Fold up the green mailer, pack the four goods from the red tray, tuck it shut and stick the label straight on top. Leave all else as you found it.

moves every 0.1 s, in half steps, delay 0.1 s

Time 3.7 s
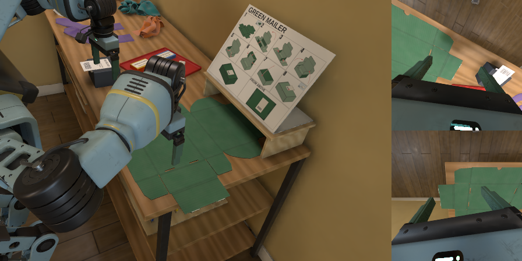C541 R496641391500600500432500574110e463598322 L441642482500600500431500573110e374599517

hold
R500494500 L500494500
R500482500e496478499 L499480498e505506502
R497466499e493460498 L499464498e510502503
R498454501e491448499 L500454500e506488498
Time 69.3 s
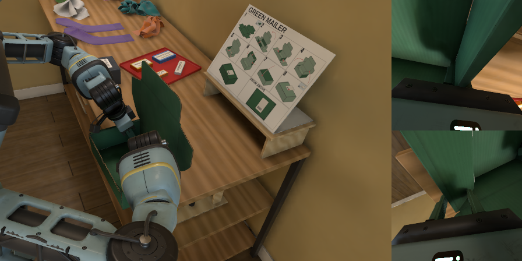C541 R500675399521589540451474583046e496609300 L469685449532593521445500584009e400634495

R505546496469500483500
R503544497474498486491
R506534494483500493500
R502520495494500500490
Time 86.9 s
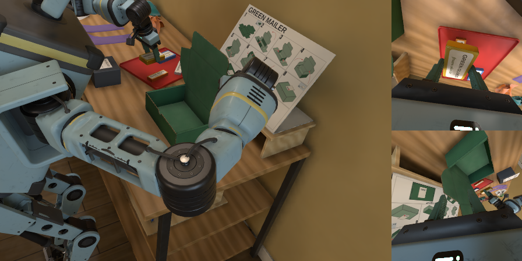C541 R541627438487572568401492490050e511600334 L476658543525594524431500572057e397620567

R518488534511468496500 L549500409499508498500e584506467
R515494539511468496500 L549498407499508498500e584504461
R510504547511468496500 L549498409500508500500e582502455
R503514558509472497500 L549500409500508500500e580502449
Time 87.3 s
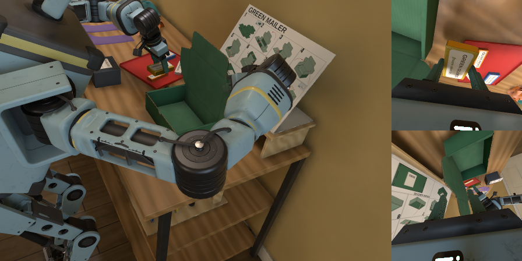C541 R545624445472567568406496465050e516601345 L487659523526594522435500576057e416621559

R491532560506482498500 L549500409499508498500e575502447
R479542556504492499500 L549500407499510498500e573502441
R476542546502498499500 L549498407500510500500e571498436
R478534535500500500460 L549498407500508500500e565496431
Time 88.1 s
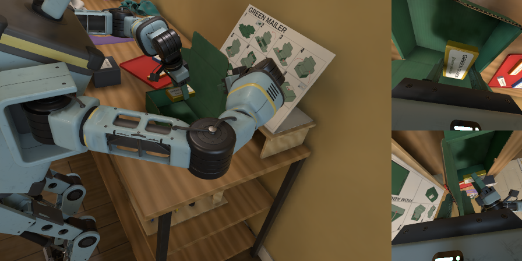C541 R540636463462564566413500451015e521607360 L509659482529594519445500584057e447621531

L534550438499506498500e525520443
L521578461
L509584484
L503576497
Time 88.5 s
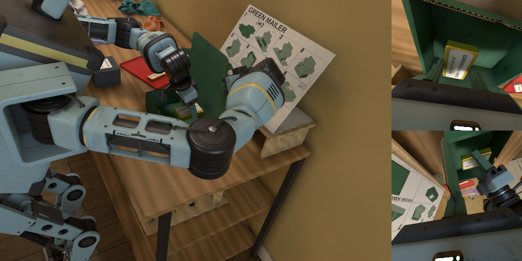C541 R540635463462564567413500451002e521606360 L517669468530594518449500586057e453625518

L498562501
L498546501500502500515
L500524500
hold
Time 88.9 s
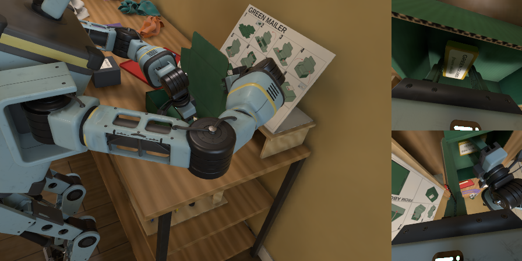C541 R540635463462564567413500451002e521606360 L517683467530594517449500586062e451632516

hold
L498492501
L498454501e508472504
L499416503e510452509
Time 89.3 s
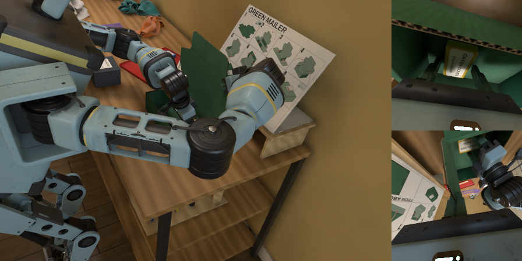C541 R540635463462564567413500451002e521606360 L517684467530594517450500586072e451632517

L494400513500498500500e506448517
L484408529501496502503e497456528
R500500500 L471436556e480472553
L458470580500496500500e462490574
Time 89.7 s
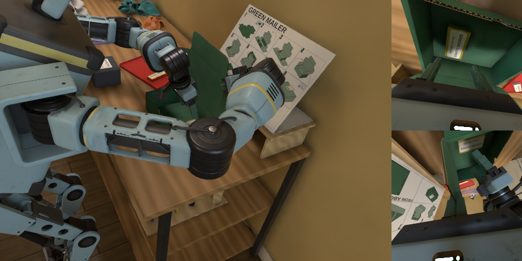C541 R540635463462564567413500451002e521607360 L516664470530594518449500586075e452622521

L449490593500494500500e448502583
L448498594500494500500e441504581
L448500594499494503500
L448500594499494503503
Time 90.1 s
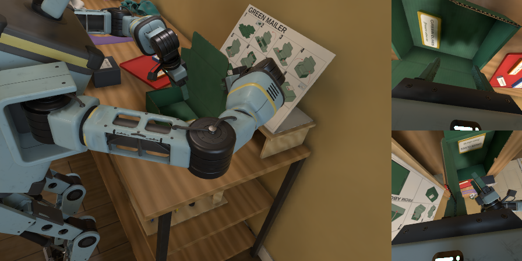C541 R540635463462564567413500451002e521606360 L505660489530594519446500584075e442621538

L449502593500494500500
L449502593500494500500
L449500591501494502500e422494556
L449500593501494502503e417488554
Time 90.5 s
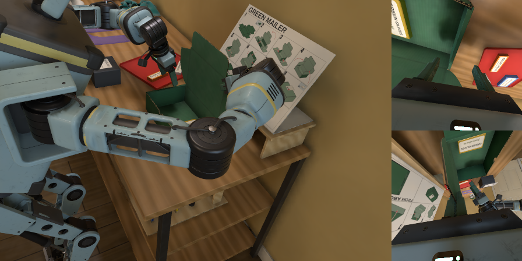C541 R540635463462564567413500451002e521606360 L494660510529594519442501582078e425623553

L449500593501494502500
L449500591500494500500
L449500591500494500500
L449502593501492502503
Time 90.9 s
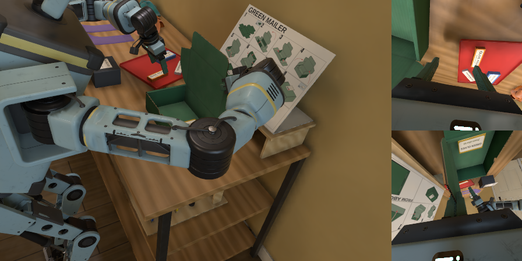C541 R540635463462564567413500451002e521607360 L482659531528594521439501579081e406621564

L461504596500492500500
L473508600500492500500e433486514
L490514601500492500500
L507520601500490500500
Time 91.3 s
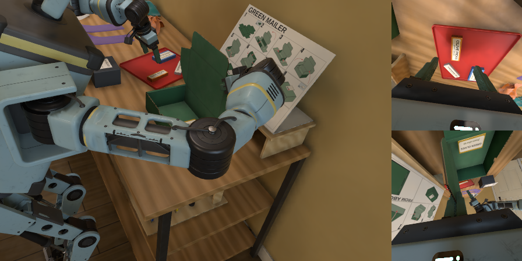C541 R540635463462564567413500451002e521607360 L473660552526594522434500575084e388619568

L520526601500490500500
L525526599500490500500
L523524593500490500500
L523522585502492499500
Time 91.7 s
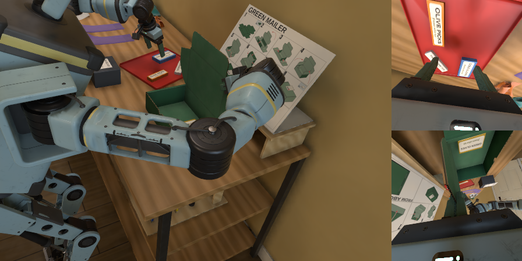C541 R540635463462564567413500451002e521607360 L476665575524594524429501570084e387620568

L522520577502492499500
L518516564500492500500
L510510537
hold
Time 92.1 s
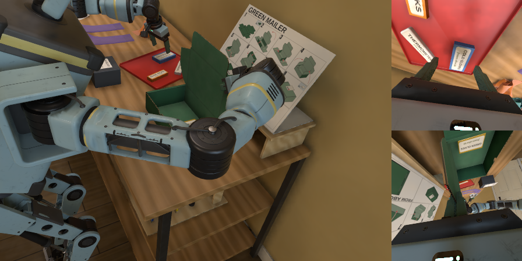C541 R540635463462564567413500451002e521607360 L480670592522594525425500566084e392622567

L502500499502500499500
hold
L503504501
L508524512e509502497
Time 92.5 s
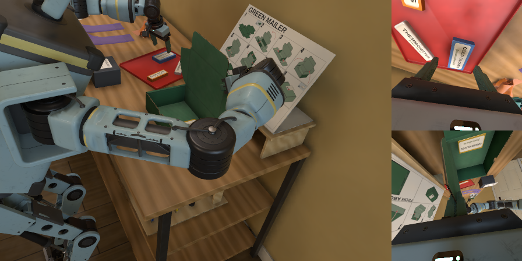C541 R540635463462564567413500451002e521607360 L480670594523594526424500565084e392622567

L512546523500502500500e515508495
L513550527
L512546523
L511536520
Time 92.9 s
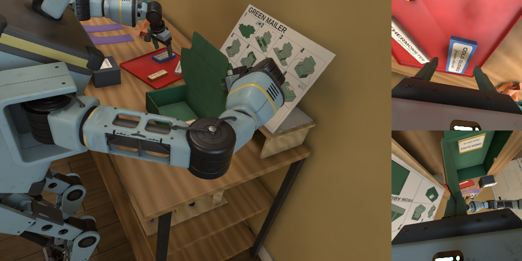C541 R540635463462564567413500451002e521606360 L483678598522594525425500566084e395624566

L509528514
L504514507
hold
hold
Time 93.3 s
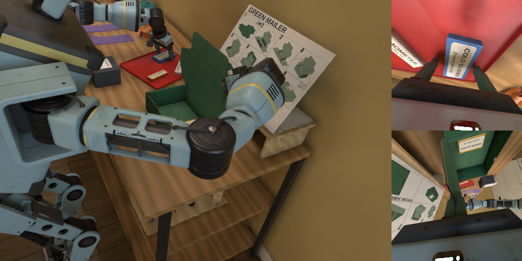C541 R540635463462564567413500451002e521606360 L484684601523594526425500566084e399627565

L501500502500500500460
L501500502500500500460
L500500500500500500460
L499500498500500500460
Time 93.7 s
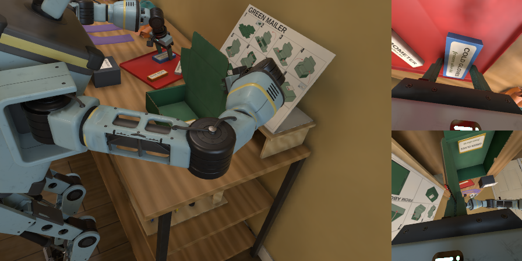C541 R540635463462564567413500451002e521606360 L484684601523594526425500566059e399627565

L500500500500500500490
L500500500500500500490
L500500500500500500490
L500500500500500500490
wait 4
L499456498
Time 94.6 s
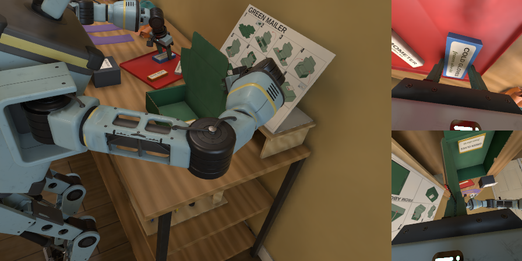C541 R540635463462564567413500451002e521606360 L484684601523594526425500566055e399627565

L497416491500502500500
L489410468500504500500
L482430441500504500500
L477452419500506500500e463480510
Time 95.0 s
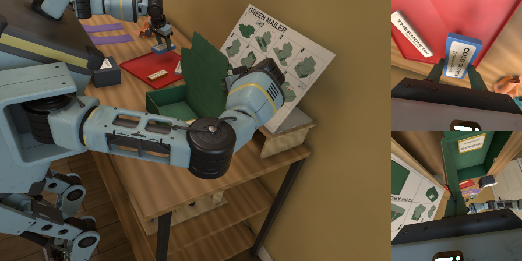C541 R540635463462564567413500451002e521606360 L483669596524594525426500567055e396622567

L473474408499508503500e465486508
L471484404499508503500
L473486402498508501500
L472486400500508500500
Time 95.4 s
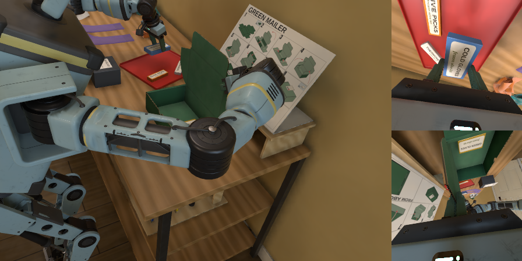C541 R540635463462564567413500451002e521606360 L478662576525594524430500572055e388619568

L475488401500508500500
L483488400498508501500
L496490400498508501500e528498497
L517494401500508500500e552498493
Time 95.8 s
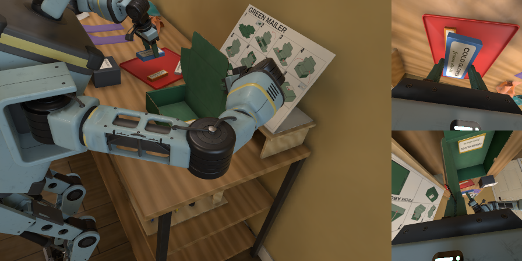C541 R540635463462564567413500451002e521606360 L473659554526594523435500576055e387619569

L534498402500508500500
L544500405498508501500
L547498410500508500500
L549498409500506500500
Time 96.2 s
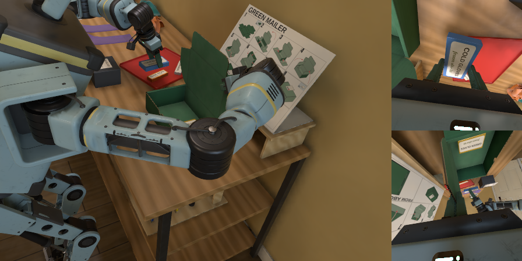C541 R540635463462564567413500451002e521607360 L481659533527594521439500579055e401620565

L551500409500506500500
L549500409500508500500e582500455
L547500410499508498500e578496450
L549498409499506498500e576498444
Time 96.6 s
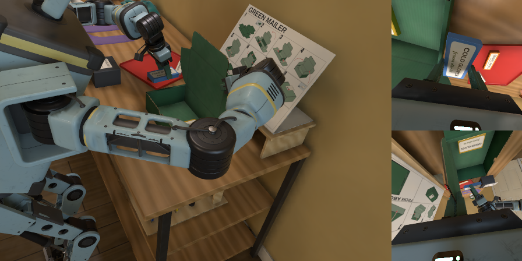C541 R540635463462564567413500451002e521607360 L492659512528594519443500582055e421621556

L547502410500506500500e574500439
L548508412500508500500
L546520417499508498500
L534548438499506498500
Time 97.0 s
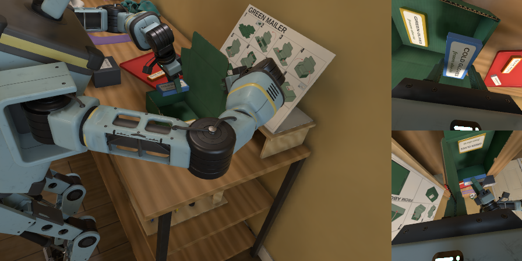C541 R540635463462564567413500451002e521607360 L503660493529594518448500585055e437622543

L521578461
L509586482e501540485
L501576496e492532496
L500560500
